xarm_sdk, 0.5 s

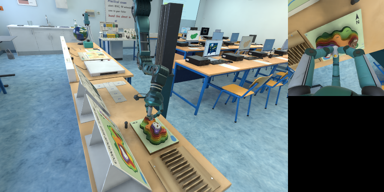R 54 452 939, 0 -3 -100, -52 -85 2, 12, tips 0 -16 150, 11 7 149, -12 7 149. Base. Camera 224 1054 1407, -17 -86 -49, -99 15 7
arm.set_servo_cartesian([54.3, 451.5, 938.6, 178.8, -0.8, -31.3])
arm.set_gripper_position(70)
arm.move_thumb(0.0, -16.2, 149.9)
arm.move_index(11.3, 6.5, 149.5)
arm.move_middle(-12.1, 7.0, 149.2)
base.move(0.0, 0.0, 0.0)

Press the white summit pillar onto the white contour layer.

arm.set_servo_cartesian([28.3, 492.4, 947.1, 180.0, -0.1, -20.5])
arm.set_gripper_position(0)
arm.move_thumb(0.0, 3.7, 138.6)
arm.move_index(-12.1, -6.9, 132.0)
arm.move_middle(11.9, -7.0, 131.8)
